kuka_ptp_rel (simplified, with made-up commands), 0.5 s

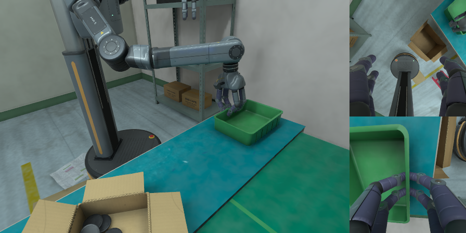R joints 36 36 -22 65 -141 89 47, 713 -385 45, 7 -5 -100, -70 71 -9, 0, tips 22 -9 175, 22 8 175, -22 8 175, -22 -9 175. L joints 104 25 -88 91 -78 97 -23, 535 -43 409, 0 0 -100, 0 -100 0, 151, tips 22 88 176, 22 -88 176, -22 -88 176, -22 88 176. Torso joints 687. Camera 563 -1158 467, -11 86 -50, 99 9 -6

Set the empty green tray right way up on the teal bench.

R: PTP_REL {A1 0.38, A2 -0.02, A3 0.08, A4 -0.19, A5 0.36, A6 0.68, A7 -0.16}
R: GRIP(3.5)
R: SET_thumb({thumb_x 0.0, thumb_y -27.7, thumb_z 13.7})
R: SET_index({index_x -1.0, index_y 35.5, index_z 18.1})
R: SET_middle({middle_x -1.0, middle_y 32.9, middle_z 15.5})
R: SET_ring({ring_x 0.0, ring_y -41.9, ring_z 25.5})
